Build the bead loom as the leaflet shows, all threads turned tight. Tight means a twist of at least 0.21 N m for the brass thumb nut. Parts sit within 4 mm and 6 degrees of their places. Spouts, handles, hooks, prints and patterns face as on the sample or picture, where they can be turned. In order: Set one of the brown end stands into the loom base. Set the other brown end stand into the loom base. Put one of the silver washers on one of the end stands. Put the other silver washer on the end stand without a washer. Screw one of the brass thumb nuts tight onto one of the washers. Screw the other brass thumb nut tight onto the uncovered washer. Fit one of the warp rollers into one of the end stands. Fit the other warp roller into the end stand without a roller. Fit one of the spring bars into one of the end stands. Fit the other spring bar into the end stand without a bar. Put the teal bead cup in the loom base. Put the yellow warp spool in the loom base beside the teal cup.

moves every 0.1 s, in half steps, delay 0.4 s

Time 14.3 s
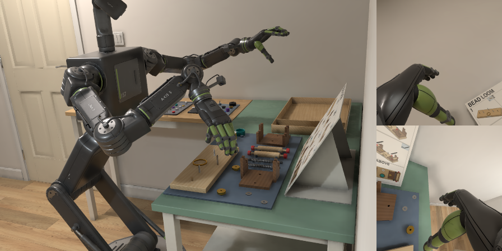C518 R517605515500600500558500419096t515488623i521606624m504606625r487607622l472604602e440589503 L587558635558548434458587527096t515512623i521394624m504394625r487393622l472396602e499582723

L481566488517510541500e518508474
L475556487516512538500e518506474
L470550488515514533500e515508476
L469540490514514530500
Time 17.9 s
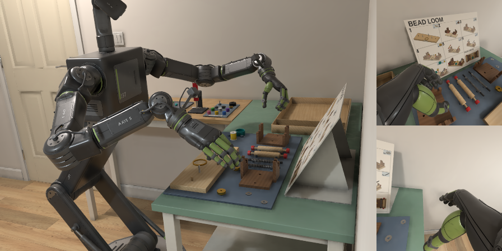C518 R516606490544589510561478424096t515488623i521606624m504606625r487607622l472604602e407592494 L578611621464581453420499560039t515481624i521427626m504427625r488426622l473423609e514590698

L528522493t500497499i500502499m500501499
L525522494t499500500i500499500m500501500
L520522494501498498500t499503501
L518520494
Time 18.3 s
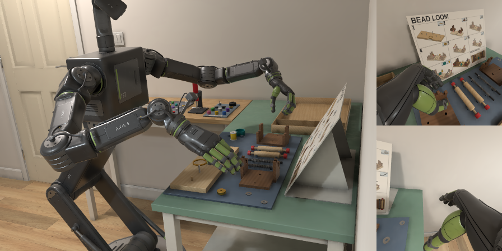C518 R516608488546588510561477424096t515488623i521606624m504606625r487607622l472604602e405593494 L585616619464581453420499559029t515476625i521432626m504431625r488431622l473429609e517591691

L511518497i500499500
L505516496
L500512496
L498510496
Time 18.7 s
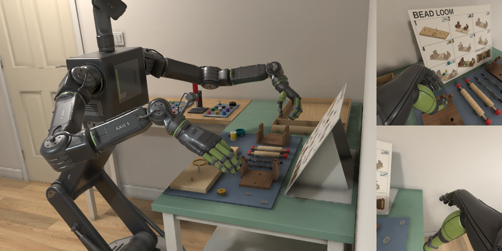C518 R516608488546588510561477424096t515488623i521606624m504606625r487607622l472604602e405593494 L591622618465581453419499559026t515474624i521433625m504432625r488432622l473429609e520590683

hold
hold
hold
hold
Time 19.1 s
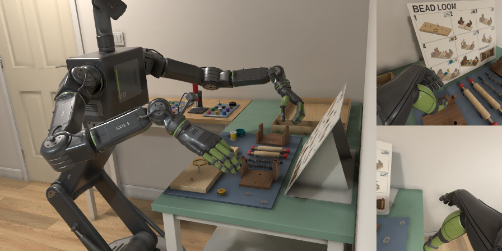C518 R516608488546588510561477424096t515488623i521606624m504606625r487607622l472604602e405593494 L593626617465581453419499559027t515474624i521432625m504433625r488432622l473429609e520590680

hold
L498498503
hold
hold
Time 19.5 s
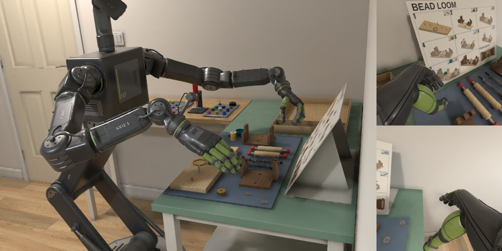C518 R516608488546588510561477424096t515488623i521606624m504606625r487607622l472604602e405593494 L593627616465581453419499559027t515474624i521432625m504433625r488432622l473429609e520590680

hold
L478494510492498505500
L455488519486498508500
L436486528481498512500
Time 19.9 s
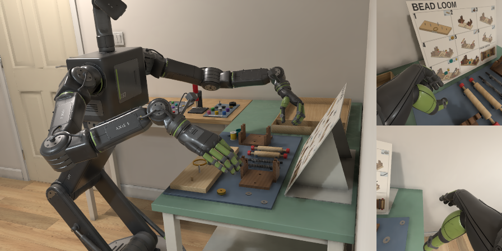C518 R516608488546588510561477424096t515488623i521606624m504606625r487607622l472604602e405593494 L593627617465581453419499559027t515474624i521432625m504433625r488432622l473429609e520590680

L426488529477498514500
L437504518481498512500
L459514505489498507500
L480512497495500504500
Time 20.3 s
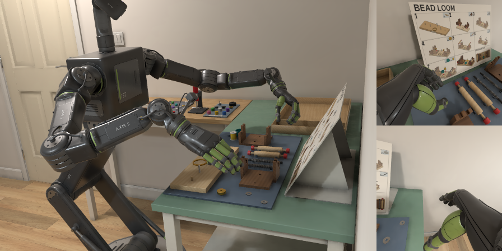C518 R516608488546588511561478424096t515488623i521606624m504606625r487607622l472604602e405593494 L587625619463577448418500558027t515474624i521432625m504433625r488432622l473429609e517594686

hold
hold
hold
L495510497
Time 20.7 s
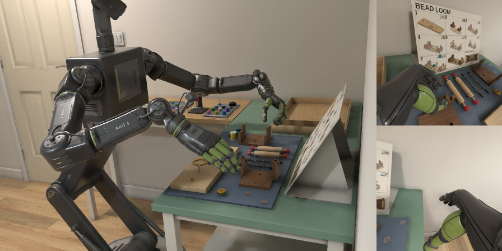C518 R516608489546588510561477424096t515488623i521606624m504606625r487607622l472604602e405593494 L576626622459567439417501556027t515474624i521432625m504433625r488432622l473429609e509601698

L491524492
L488540485
L486546484
L488542485
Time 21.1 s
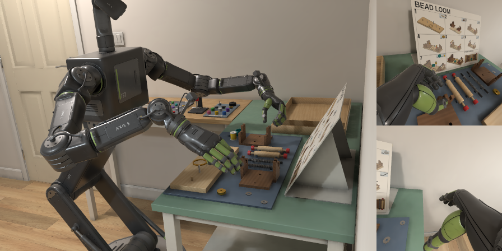C518 R516608488546588510561477424096t515488623i521606624m504606625r487607622l472604602e405593494 L576627621458567439418500557027t515474624i521432625m504433625r488432622l473429609e508602698

L490530489498500499500
L494516494
L497502498
hold
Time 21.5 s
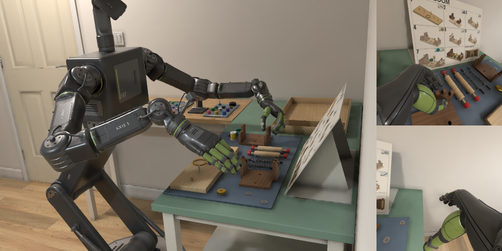C518 R516608488546588510561477424096t515488623i521606624m504606625r487607622l472604602e405593494 L573636618458567439418500557027t515474624i521432625m504433625r488432622l473429609e507605697

hold
Lt500495500i500505500m500505500r500505500l500505500
hold
Lt500495500i500505500m500505500r500505500l500505500
Lt500496500i500505500m500505500r500505500l500505500
Lt500496500i500505500m500505500r500505500l500505500
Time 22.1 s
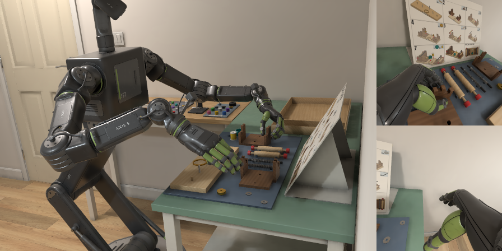C518 R516608488546588510561477424096t515488623i521606624m504606625r487607622l472604602e405593494 L572639617458567438418501557027t515474624i521432625m504433625r488432622l473429609e506608695

Lt500496500i500505500m500505500r500505500l500505500
Lt500495500i500505500m500505500r500505500l500505500
Lt500495500i500505500m500505500r500505500l500505500
Lt500500499i500501500m500505500r500505500l500505500
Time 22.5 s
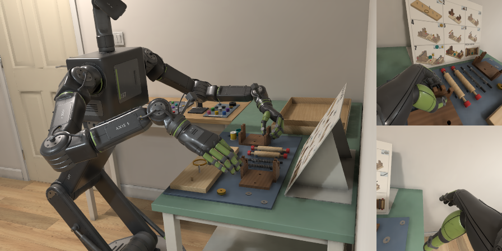C518 R516608488546588510561477424096t515488623i521606624m504606625r487607622l472604602e405593494 L572639617458567438418501557016t515469624i521438625m504438625r488437622l473435609e506608695

Lt500494498i500503499m500501499r500505500l500506500
Lt501485495i499507497m500502498
Lt502477492i499510496m500503497r500503499
Lt502477491i499511495m500505497r501504498
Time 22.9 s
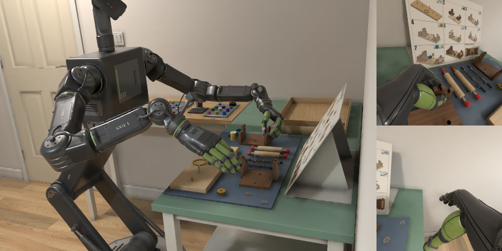C518 R516608488546588510561477424096t515488623i521606624m504606625r487607622l472604602e405593494 L572639617458567438418501557007t515466625i521443626m504444626r488444622l472442609e506607695

Lr501505498
Li500512496
Lr500504498
hold
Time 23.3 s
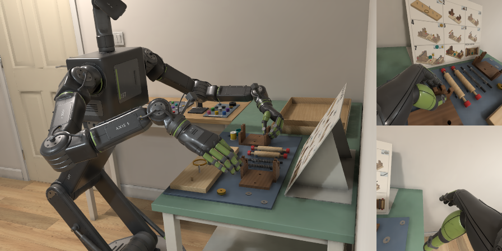C518 R516608488546588510561477424096t515488623i521606624m504606625r487607622l472604602e405593494 L572639617458567438418501557005t515465624i521444625m504445625r487447622l472447609e506607695

L499494502
L499478502e506486506
L497458498
L483442482
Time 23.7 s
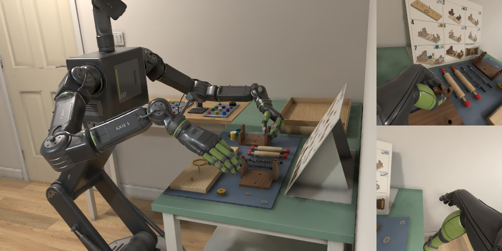C518 R516608488546588510561477424096t515488623i521606624m504606625r487607622l472604602e405593494 L572639617458567438418501557005t515464624i521444626m504445625r487447622l472448609e506608695

L466438463
L451452442
L441470428502498501500
L433482421
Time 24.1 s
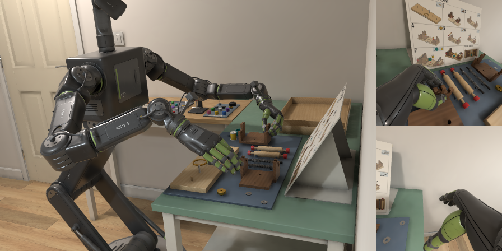C518 R516608488546588510561477424096t515488623i521606624m504606625r487607622l472604602e405593494 L572633616458567438418501557005t515465624i522444626m504445625r487447622l472448609e506605698

L433484421
L434486420
L434486420
L433486421
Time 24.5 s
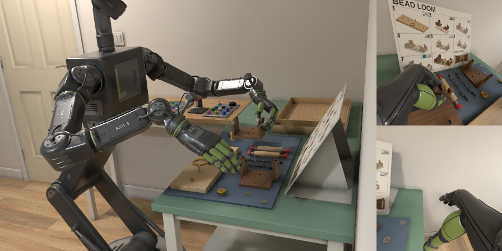C518 R516608488546588510561477424096t515488623i521606624m504606625r487607622l472604602e405593494 L563625605459567438417501556005t515465624i522444626m504445625r487447622l472448609e506604698

L435486422500498500500
L435486422
L433486421
L436486421
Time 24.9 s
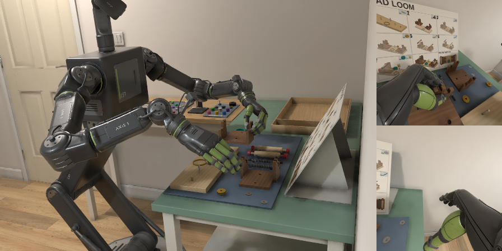C518 R516608488546588510561477424096t515488623i521606624m504606625r487607622l472604602e405593494 L549623587459567438417501556005t515465624i522444626m504445625r487447622l472448609e507607693

L435486422500498500500e500514432
L435486422e497514428
L435486422e493514423
L435488422e488512420
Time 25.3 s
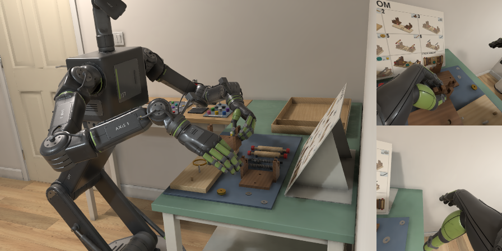C518 R516608488546588510561477424096t515488623i521606624m504606625r487607622l472604602e405593494 L535620569459567438417501555005t515465624i522444626m504445625r487447622l472448609e508611682

L437490423500498500500e483510421
L440506430t501478492i498512495m501504499r501505498e476512429
L448524440e470516442
L466536463e473516467
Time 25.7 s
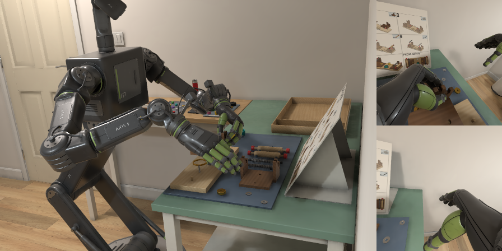C518 R516608488546588511561478424096t515488623i521606624m504606625r487607622l472604602e405593494 L521618552460567438416501555005t515465624i522444626m504445625r487447622l472448609e507614666

L487538487e482514491
L497522501e492508502
hold
hold
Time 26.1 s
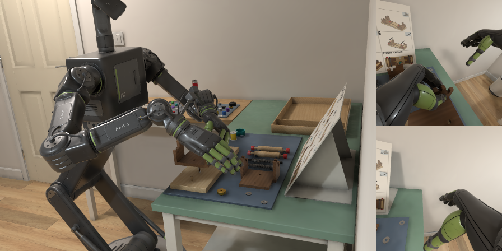C518 R516608488546588511561477424096t515488623i521606624m504606625r487607622l472604602e405593494 L508620536461567438416501554005t515465624i520445626m504445625r487447622l472448609e502617651

L498498503
hold
hold
hold
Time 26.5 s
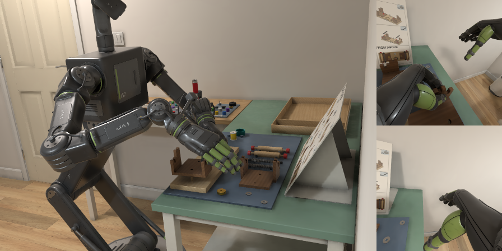C518 R516608488546588511561477424096t515488623i521606624m504606625r487607622l472604602e405593494 L507625534461567437416501554005t515465625i520445625m504445625r487447622l472448609e499619650

L502498504
hold
L501496503
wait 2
L498498503501500503500
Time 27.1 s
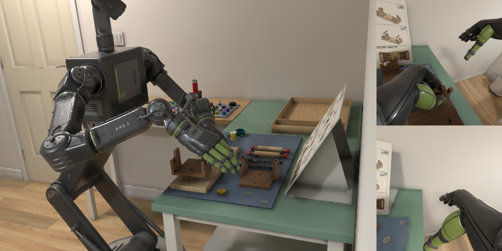C518 R516608488546588511561478424096t515488623i521606624m504606625r487607622l472604602e405593494 L507625534461567438416501554005t515465625i520445625m504445625r487447622l472448609e499619650

L496502502500500507500
L498506503500500507500
L499508502
L499506502
